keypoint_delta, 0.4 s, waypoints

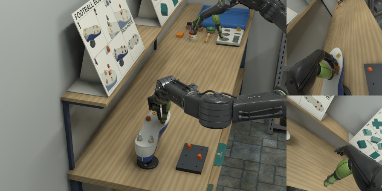R 272 713 1780, 0 100 0, -92 0 39, 96, tips 15 -12 123, 21 106 124, 4 106 125, -13 107 122, -28 104 102. L 73 928 1453, 0 100 0, 21 0 -98, 8, tips 16 -35 125, 24 -59 126, 6 -56 124, -10 -43 56, -22 -41 51. Base. Camera 1074, 0 49 87, 100 0 0

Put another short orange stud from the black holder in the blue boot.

R500500500500500500500500500 L500501500484500510515500491t500485495i498508497m500502499r499500499l500500500 B500500500
